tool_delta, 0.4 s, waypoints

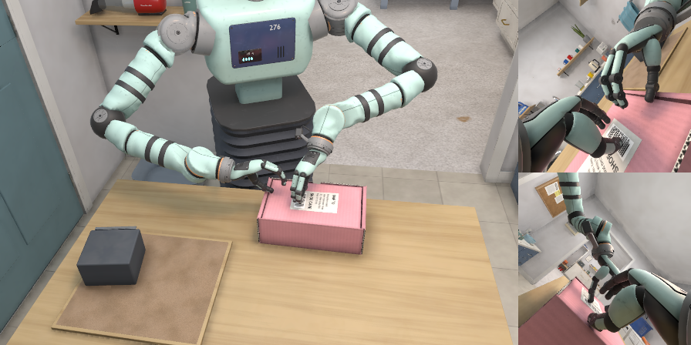R 6 734 895, 70 70 -15, 68 -72 -14, 35, tips 13 18 104, 18 65 105, 3 66 105. L 66 741 860, -14 95 -27, 45 31 84, 28, tips 17 -20 104, 18 -61 105, 3 -61 105. Base. Camera 843, -3 61 79, 100 5 0

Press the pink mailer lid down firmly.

R500498503500500500520t501480500i500500500m500500500 L462514497500502507506t494506500i500500500m500500500 B500500500
